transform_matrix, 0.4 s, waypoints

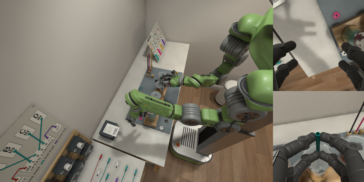R 448 -66 284, 86 -20 -47, -22 -97 2, 3, tips 19 -10 147, 18 9 147, -18 7 146, -18 -5 146. L 529 268 242, 0 0 -100, -46 -89 0, 76, tips 18 46 146, 18 -46 147, -18 -46 146, -18 46 147. Base. Camera 359 565 1022, 27 -52 -81, -93 -35 -8
right matrix: 0.462 -0.222 0.859 0.448 -0.090 -0.975 -0.203 -0.066 0.882 0.016 -0.471 0.284; gripper: 0.003; thumb: 0.019 -0.010 0.147; index: 0.018 0.009 0.147; middle: -0.018 0.007 0.146; ring: -0.018 -0.005 0.146
left matrix: 0.890 -0.456 0.001 0.529 -0.456 -0.890 0.003 0.268 -0.001 -0.004 -1.000 0.242; gripper: 0.076; thumb: 0.018 0.046 0.146; index: 0.018 -0.046 0.147; middle: -0.018 -0.046 0.146; ring: -0.018 0.046 0.147
base: 0.000 0.000 0.000

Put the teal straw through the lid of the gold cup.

right matrix: 0.463 -0.220 0.859 0.449 -0.091 -0.975 -0.201 -0.067 0.882 0.015 -0.472 0.279; gripper: 0.000; thumb: 0.018 -0.002 0.143; index: 0.016 -0.004 0.141; middle: -0.018 -0.003 0.142; ring: -0.018 0.006 0.141
left matrix: 0.888 -0.460 -0.003 0.529 -0.460 -0.888 0.002 0.268 -0.004 0.000 -1.000 0.243; gripper: 0.077; thumb: 0.018 0.047 0.146; ring: -0.018 0.047 0.146
